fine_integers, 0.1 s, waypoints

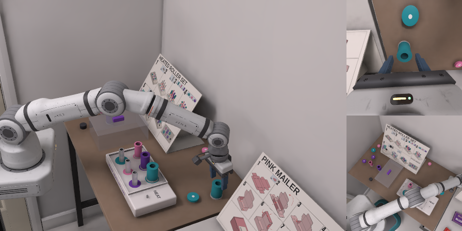R 777 -232 79, 13 4 -99, -31 95 0, 61. Base. Camera 349 -1252 1085, 19 81 -56, 98 -19 5
77670,-23225,7945,-4703,29669,356,6079,0,0,0

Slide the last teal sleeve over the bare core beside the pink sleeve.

77663,-23178,6928,-4688,29704,380,6079,12,0,-2
